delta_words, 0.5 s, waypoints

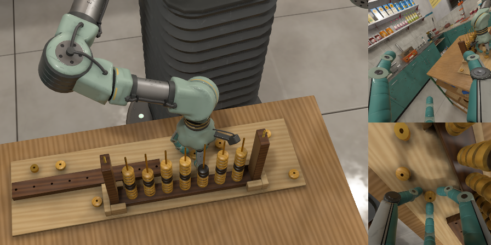R 31 1168 643, 0 100 0, -76 0 -65, 34, tips 0 -25 146, 22 12 146, -22 13 146. L 509 873 780, -49 7 -87, -87 4 49, 142, tips 0 82 147, 71 -41 147, -71 -41 147. Camera 2013, 0 85 53, 100 0 0

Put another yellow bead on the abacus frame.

R down 2 tipaway 0 close 14t500508500i494497500m506496500 L right 0 tipaway 0
